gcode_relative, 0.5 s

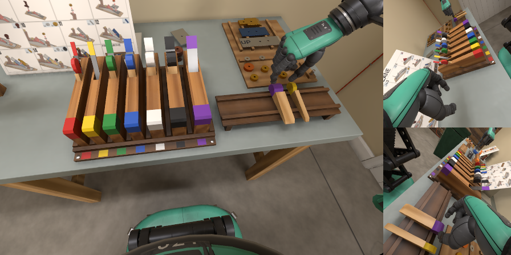R 455 -301 879, 1 0 -100, -1 100 0, 20, tips 15 22 124, 15 71 126, 7 44 74, -10 40 66, -22 39 60. L 469 397 970, 1 0 -100, -33 94 0, 18, tips 15 -24 125, 15 -70 126, 7 -43 74, -10 -40 66, -21 -39 60. Base. Camera 167 -11 1196, 48 -9 -87, -14 -99 3

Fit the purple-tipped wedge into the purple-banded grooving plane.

T1 G91 G1 X0.5 Y-2.3 Z-31.5
T2 G91 G1 X0.0 Y0.0 Z0.0 A0.0 B0.0 C0.0 S18.4
